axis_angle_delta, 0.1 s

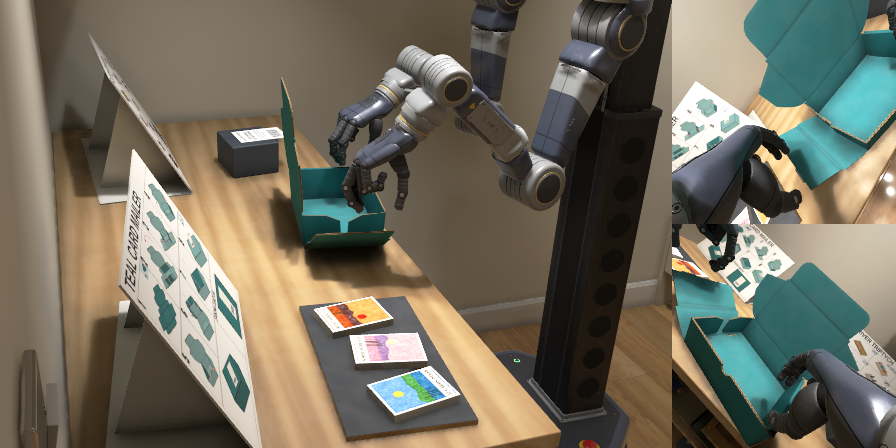R 468 -35 941, 24 4 -97, 93 27 24, 43, tips 15 18 124, 24 76 126, 6 76 125, -10 40 66, -21 39 60. L 518 268 977, -4 13 -99, -94 34 8, 52, tips 15 -14 124, 24 -80 126, 6 -80 125, -10 -40 66, -21 -39 60. Base. Camera 970 1481 1544, -27 -86 -43, -96 28 3

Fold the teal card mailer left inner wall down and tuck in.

right position: 0.4 -0.4 -0.1; rotation: -0.51 0.02 0.86 8.7; gripper: 4.3; thumb: 0.0 0.0 0.0; middle: 0.0 0.0 0.0; ring: 0.1 0.0 0.0; little: 0.0 0.0 0.0
left position: 0.1 2.2 -1.1; rotation: -0.14 0.01 0.99 8.1; gripper: 5.2; thumb: 0.0 0.1 0.0; index: 0.0 0.0 0.0; middle: 0.0 0.0 0.0; ring: 0.0 0.0 0.0; little: 0.0 0.0 -0.1
base: 0.0 0.0 0.0
